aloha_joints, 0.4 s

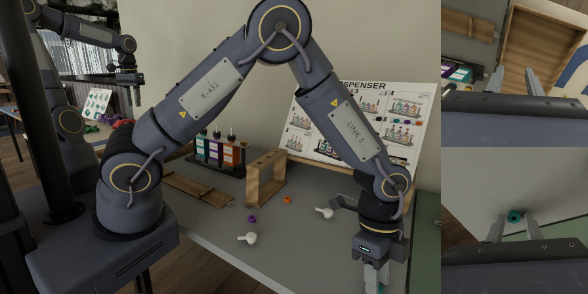R joints 39 36 -25 90 -7 33 54, 303 -621 19, -4 -16 -99, 97 -26 0, 37. L joints 20 2 19 104 -21 75 15, 373 296 280, 0 0 -100, -19 98 0, 38. Torso joints 515. Base. Camera -163 -608 444, 72 60 -35, 63 -77 -2
[0.354, 0.027, 0.332, 1.808, -0.368, 1.312, 0.260, 0.35, 0.673, 0.625, -0.436, 1.576, -0.116, 0.577, 0.941, 0.33, 0.515, 0.000, 0.000, 0.000]

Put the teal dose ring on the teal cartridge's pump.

[0.354, 0.027, 0.332, 1.808, -0.368, 1.312, 0.260, 0.35, 0.666, 0.634, -0.444, 1.581, -0.121, 0.561, 0.951, 0.11, 0.515, 0.000, 0.000, 0.000]
